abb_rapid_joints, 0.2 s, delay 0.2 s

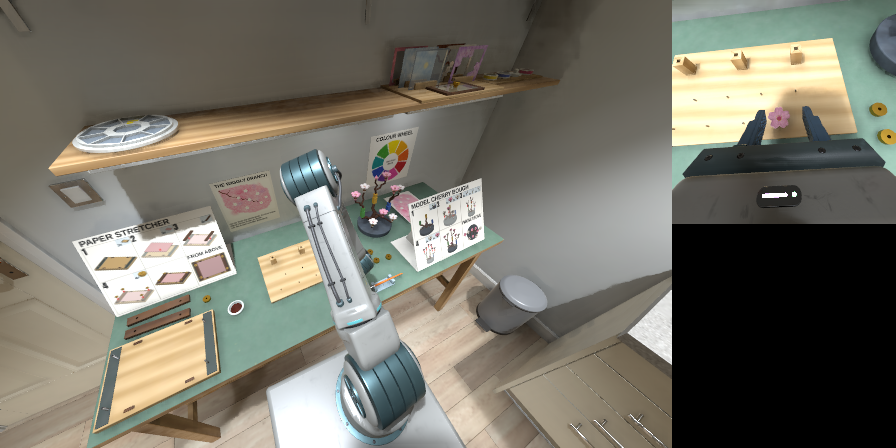R joints -5 49 -29 139 -33 -58 -157, 508 -111 84, 71 3 -71, 4 -100 0, 52. Torso joints 596. Camera -1 117 812, 66 -29 -69, -41 -91 0
MoveAbsJ [-5.0,49.1,-28.7,138.5,-32.5,-57.8,-157.0], vmax, fine, tool0;
g_MoveTo 52.1;
Set_torso [595.9];

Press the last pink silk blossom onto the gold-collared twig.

MoveAbsJ [-8.9,55.3,-29.9,137.1,-28.9,-61.8,-155.0], vmax, fine, tool0;
